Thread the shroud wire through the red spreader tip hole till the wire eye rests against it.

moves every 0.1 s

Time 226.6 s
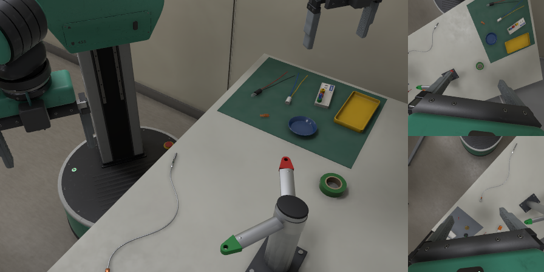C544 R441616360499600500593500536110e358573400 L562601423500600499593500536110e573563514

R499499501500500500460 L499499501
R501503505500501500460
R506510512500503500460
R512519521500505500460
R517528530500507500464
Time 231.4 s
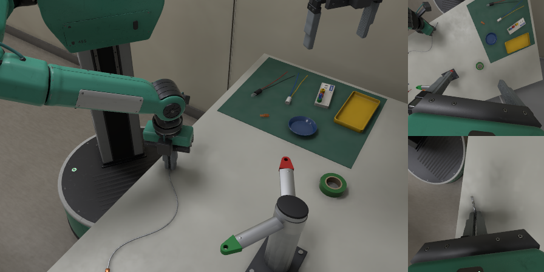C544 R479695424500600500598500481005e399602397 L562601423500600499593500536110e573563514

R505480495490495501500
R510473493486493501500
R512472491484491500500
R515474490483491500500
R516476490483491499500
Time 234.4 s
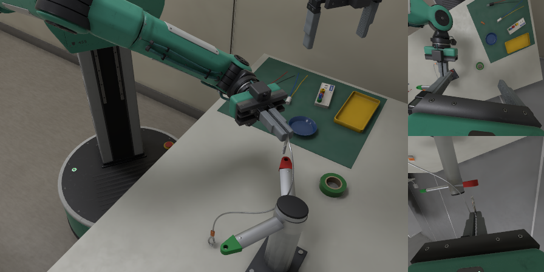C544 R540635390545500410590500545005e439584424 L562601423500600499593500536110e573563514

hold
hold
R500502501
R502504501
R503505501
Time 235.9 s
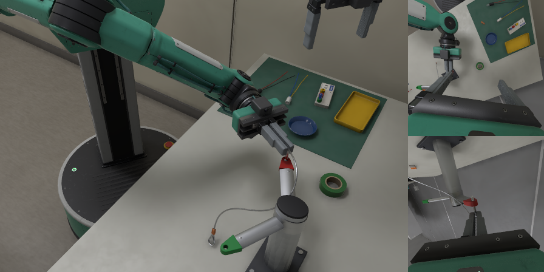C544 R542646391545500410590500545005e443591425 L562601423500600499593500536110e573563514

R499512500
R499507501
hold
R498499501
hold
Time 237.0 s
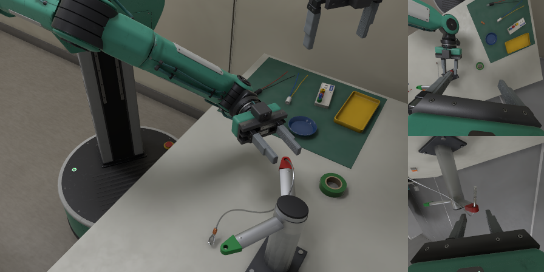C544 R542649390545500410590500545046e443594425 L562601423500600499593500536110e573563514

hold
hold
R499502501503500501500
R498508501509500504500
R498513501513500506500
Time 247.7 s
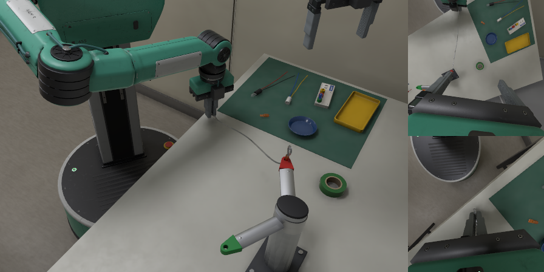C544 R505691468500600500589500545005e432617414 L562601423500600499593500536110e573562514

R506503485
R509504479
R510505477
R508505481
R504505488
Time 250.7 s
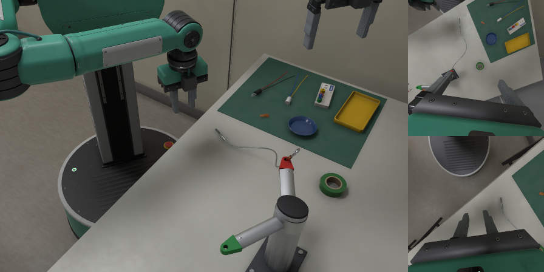C544 R487668448500600500589500545034e409603400 L562601423500600499593500536110e573562514

hold
hold
hold
hold
hold
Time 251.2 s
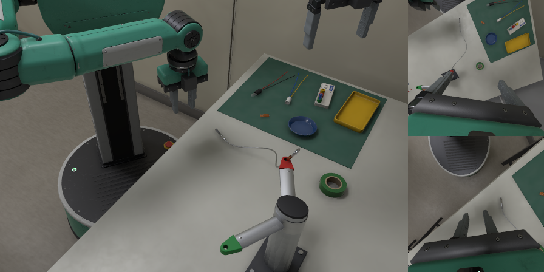C544 R487668448500600500589500545034e409603400 L562601423500600499593500536110e573562514

done
